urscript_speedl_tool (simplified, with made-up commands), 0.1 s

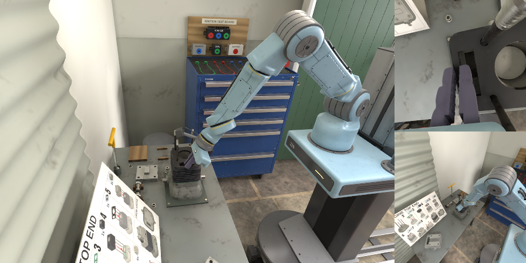R -8 523 657, -54 84 -10, -19 0 98, 6. Camera 691, 2 51 86, 100 -5 0

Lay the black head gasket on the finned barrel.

speedl(in_tool([0.000, 0.000, 0.000, 0.00, 0.00, 0.00]), a=5)
rq_move(198)
